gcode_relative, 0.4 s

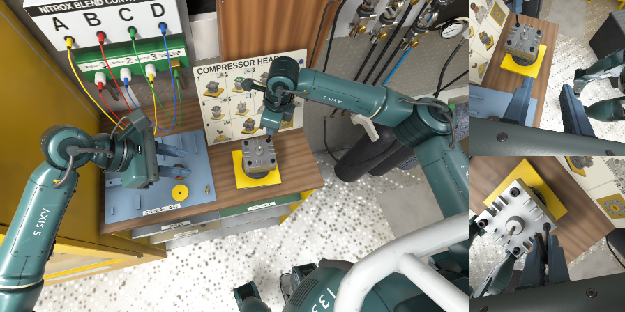R 519 -27 201, -1 -1 -100, 82 -57 0, 5. L 419 220 327, -1 -71 -71, -100 2 -1, 34. Base. Camera 190 168 807, 41 -11 -91, -26 -97 0

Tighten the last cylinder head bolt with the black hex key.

T1 G91 G1 X-2.4 Y10.0 Z11.9 A0.0 B0.1 C24.0 S0.0
